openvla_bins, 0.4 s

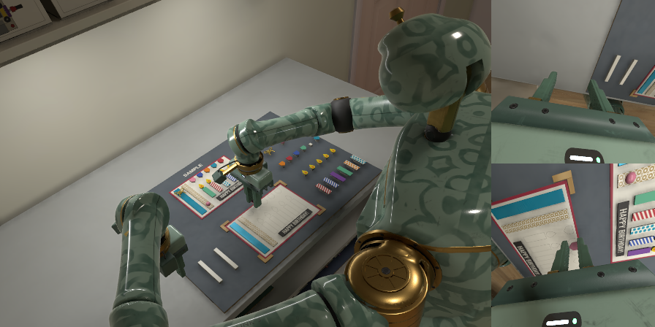R 21 96 1161, 9 73 67, -68 -45 58, 17. L -162 244 918, 8 73 67, 72 -51 47, 60. Base. Camera 893, -8 -73 -67

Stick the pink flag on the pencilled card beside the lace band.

118 143 122 128 128 128 0 128 128 128 128 128 128 139 128 128 128
